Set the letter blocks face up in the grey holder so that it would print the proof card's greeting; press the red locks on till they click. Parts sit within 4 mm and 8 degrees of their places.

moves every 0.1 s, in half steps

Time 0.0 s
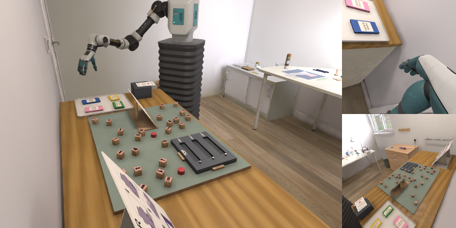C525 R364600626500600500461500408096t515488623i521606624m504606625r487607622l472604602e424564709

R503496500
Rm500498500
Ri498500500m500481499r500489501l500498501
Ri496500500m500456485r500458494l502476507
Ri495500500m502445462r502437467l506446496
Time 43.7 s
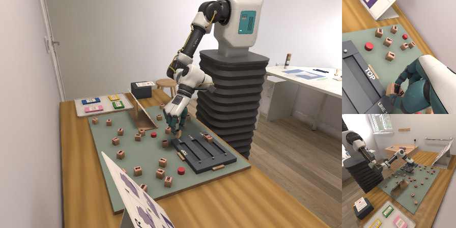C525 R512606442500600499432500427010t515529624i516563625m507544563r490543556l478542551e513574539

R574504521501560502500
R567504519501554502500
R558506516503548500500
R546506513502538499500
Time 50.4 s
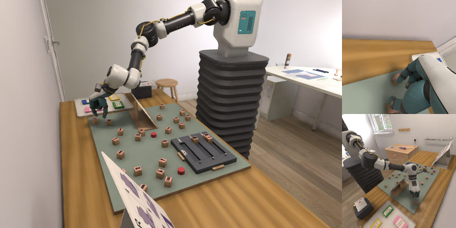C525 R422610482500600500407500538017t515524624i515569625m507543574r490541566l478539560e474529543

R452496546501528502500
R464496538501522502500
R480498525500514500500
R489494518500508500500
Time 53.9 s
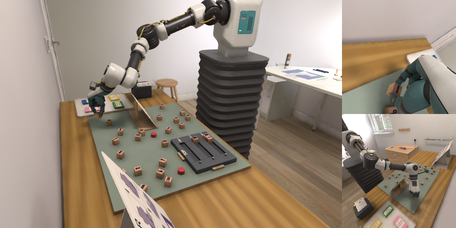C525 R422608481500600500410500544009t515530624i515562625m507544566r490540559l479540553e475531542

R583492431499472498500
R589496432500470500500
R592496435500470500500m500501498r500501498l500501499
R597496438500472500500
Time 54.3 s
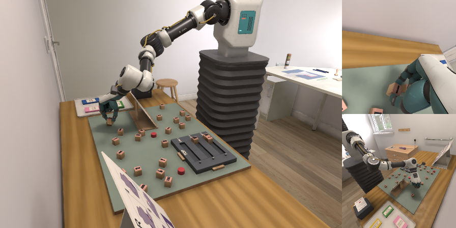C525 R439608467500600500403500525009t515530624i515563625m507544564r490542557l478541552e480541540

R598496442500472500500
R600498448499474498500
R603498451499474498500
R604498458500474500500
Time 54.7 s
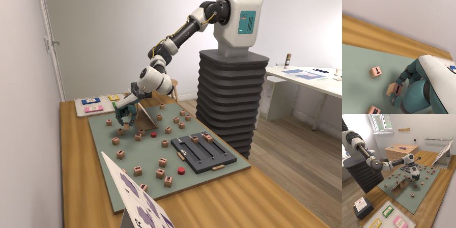C525 R460608456500600500400500507009t515530624i515563625m507545563r490542556l478541551e490554537

R607498462500474500500
R608498466500476500500
R609498470500476500500
R611498473500476500500
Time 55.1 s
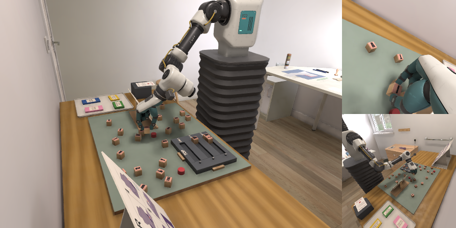C525 R479608450500600500400500491009t515530624i515563625m507545563r490542556l478541551e504566534

R611498476500478500500
R612498478499478498500
R611498482499478498500
R612498483500478500500
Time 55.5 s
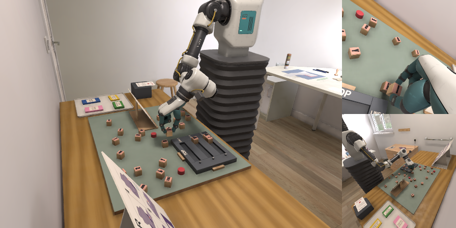C525 R504608445500600500404500474009t515530624i515563625m507545563r490542556l478541551e521575531

R610498484500480500500
R603498485500482500500
R589498490500484500500
R570500493500486500500
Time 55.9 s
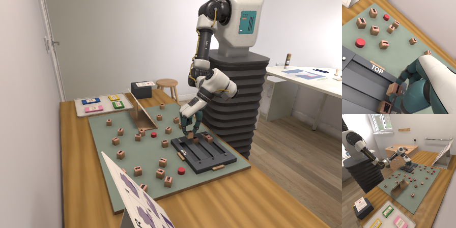C525 R524608442500600500408500462009t515530624i515563625m507545563r490542556l478541551e539580530

R556504494499490498500
R539510496499494498500
R526514499500496500500
R511518501
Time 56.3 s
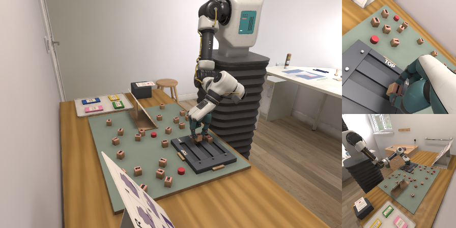C525 R531611441500600500409500458009t515530624i515563625m507545563r490542556l478541551e547581530

R504520502
hold
R501502502
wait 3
R501498502
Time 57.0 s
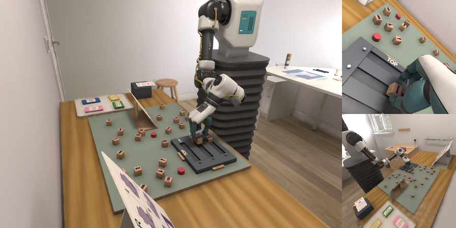C525 R531613441500600500409500458009t515530624i515563625m507545563r490542556l478541551e548581531

R498500501
hold
hold
hold
R501500504500502500500
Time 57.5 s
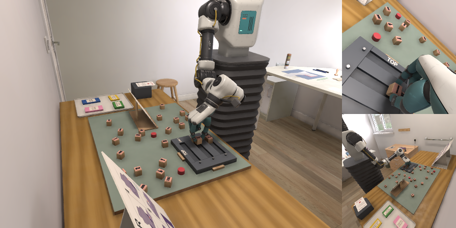C525 R531614441500600500409500458009t515530624i515563625m507545563r490542556l478541551e547581531

R502504506501504502500
R501508507501504502500
R501508504
R501508504
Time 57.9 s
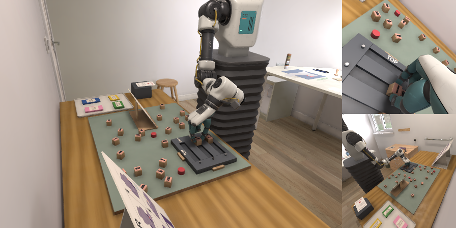C525 R531616442499600501409500460009t515530624i515563625m507545563r490542556l478541551e548581531

R501506504
R500504506
R500502506
hold
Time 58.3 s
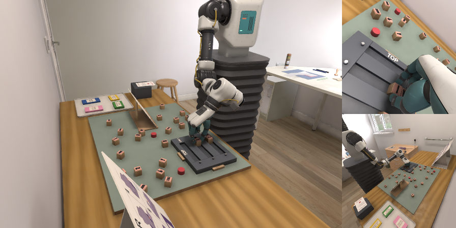C525 R531617443499600501409500460009t515530624i515563625m507545563r490542556l478541551e547581532

R501498502
R501498502
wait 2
R501498502t500507498i501493498
R501500502t499500500i500499500
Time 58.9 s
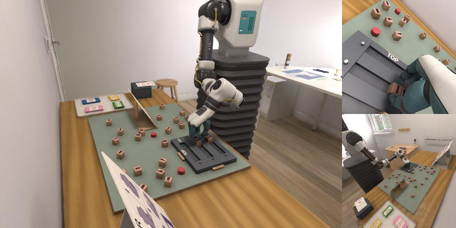C525 R531618443499600501409500460009t515530624i515563625m507545563r490542556l478541551e547581532

R501500502t500498500i500502500
Rt500496500i500504500
R501490502
R501480502
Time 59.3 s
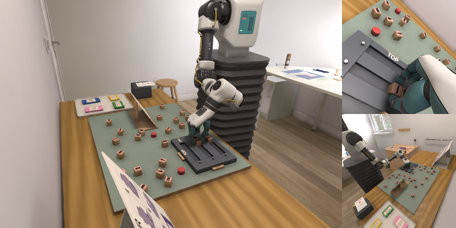C525 R531618443499600501409500460015t514526624i515566625m507545563r490542556l478541551e547581532

R501468502i500502500m500499505r500500503l500499501
R500464503m500498507r500499503l501498505
R487468503501504502500m499498508r500498507l500499504
R470478505504508502500i500501500m499500506r500499505l500499503
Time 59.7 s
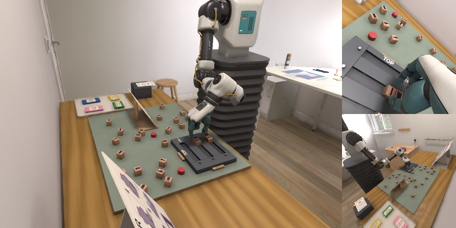C525 R530612443499600501408500460015t514525624i515568625m507543569r490541560l478540555e546581531

R450484506505514503500m500500502l500500502
R431486509508518503500m500500502r500500502
R414488513510524502500m500501502r500500502l501500502
R401488514513526502500m500501502r500500502
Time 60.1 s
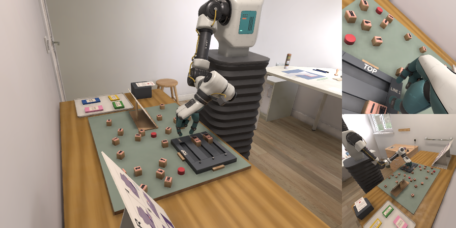C525 R516610444498600507404500472016t514525624i515569625m506543573r490540564l478540557e536578527

R395492513513528502500r500500502l500500502
R395494513513528502500l500500502
R397498515513526502500
R400500515513526502500
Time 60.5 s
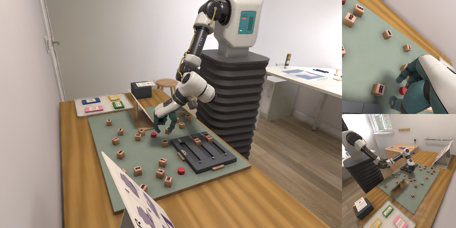C525 R494609447499599516400501491016t514525624i515569625m507544574r490540566l478539559e523572522

R407502514511524501500
R420502511510522502500
R434502509508516501500
R448500507506512500500
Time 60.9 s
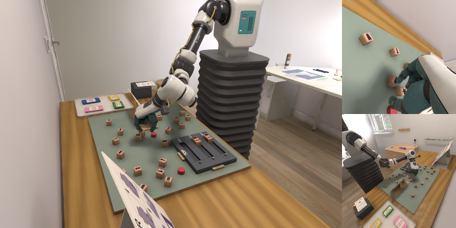C525 R477610450502597523400500506016t514525624i515569625m507544574r490540566l478539560e516565517

R466498506503508500500
R481498506503506500500
R493498504
hold
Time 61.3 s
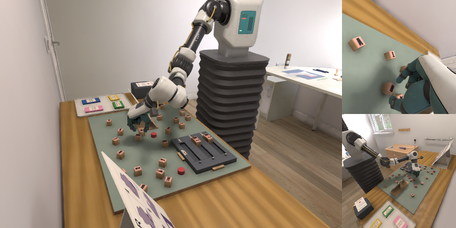C525 R472611450503597525401501511016t514525624i515569625m507544574r490540566l478539560e515562515

hold
hold
R493502514
R485508523
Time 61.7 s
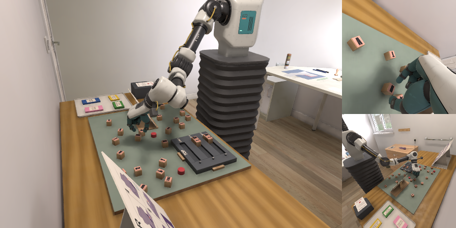C525 R471612452503597526401500511016t514525624i515569625m507544574r490540566l478539560e514563515

R485516523
R493522516
R498528510
R501530504t501504500i500496500
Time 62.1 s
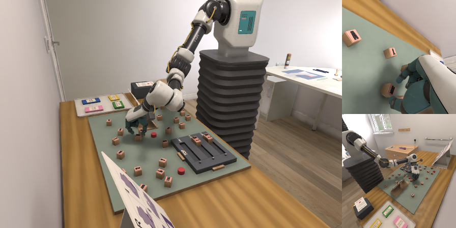C525 R469616454503597526401500511016t514525624i515569625m507544574r490540566l478539560e513564518

R503524500
R503514500i500496500
R501504502t500503500i500496500
Ri500496500
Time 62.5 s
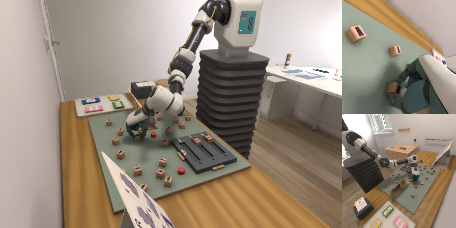C525 R469620454503597526401500511010t515529624i515565626m507544574r490540566l478539560e515564517

Rt500499500i500499500
Rt501505499i501495498m500500499r500500499l500500499
R503488503t501510497i502490496m500500497r500500497l500500497
R503478503t501514496i502487496l501500497
R501462502m500500497r500500497
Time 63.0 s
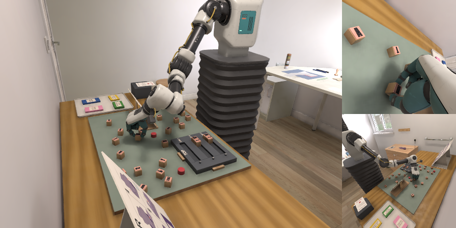C525 R469619454503597525401500511009t515529624i516563625m507544572r490540564l478539558e514564518

R503452500m500500497r500500497l501501498
R514450498501496502500m500500497l501500498
R532458494500492500500m500500497r500500497l500500498
R553468489500488500500m500500497r500500497l500500498
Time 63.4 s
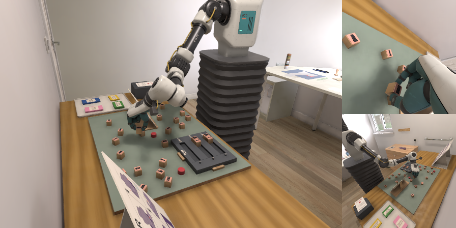C525 R472610453502597526400500508009t515530624i516563625m507544568r491540561l479540555e512564519

R569474483500484500500
R587482478500480500500m500500497r500501497l500501498
R595488476500478500500
R601494474500476500500
